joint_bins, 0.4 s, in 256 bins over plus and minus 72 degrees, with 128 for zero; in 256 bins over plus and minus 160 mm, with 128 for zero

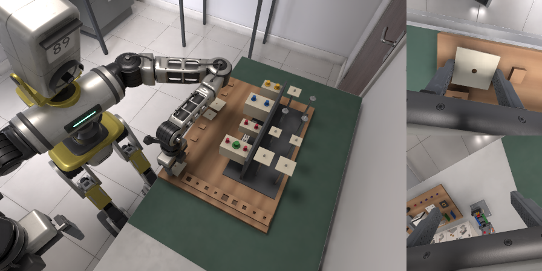R joints 150 37 -125 81 -47 104 -145, 420 -240 370, 0 0 -100, 0 100 0, 110. L joints 84 48 -93 132 82 -87 95, 311 146 38, 0 0 -100, -19 98 0, 61. Torso joints 385. Base. Camera 671 -102 877, -37 41 -83, 74 67 0

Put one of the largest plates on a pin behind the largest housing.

128 128 128 128 128 128 128 255 130 129 130 128 132 126 128 127 128 128 128 128
